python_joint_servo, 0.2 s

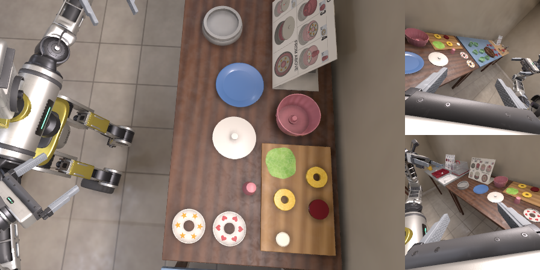R joints 89 62 -20 122 -60 82 13, 300 -156 422, 43 80 -43, 89 -46 4, 110. L joints 46 85 20 112 -50 83 21, 304 292 435, 61 -70 -37, -61 -71 36, 110. Torso joints 361. Base. Camera 664 -147 1109, -6 24 -97, 97 24 -1
right.servo_j([1.555, 1.081, -0.345, 2.130, -1.049, 1.425, 0.232])
right.gripper.move(0.110)
left.servo_j([0.808, 1.487, 0.354, 1.953, -0.868, 1.444, 0.359])
left.gripper.move(0.110)
torso.move(0.361)
base.move(0.000, 0.000, 0.000)

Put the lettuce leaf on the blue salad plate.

right.servo_j([1.557, 1.079, -0.347, 2.129, -1.050, 1.426, 0.233])
left.servo_j([0.808, 1.486, 0.355, 1.952, -0.869, 1.445, 0.358])
base.move(0.012, 0.000, 0.048)
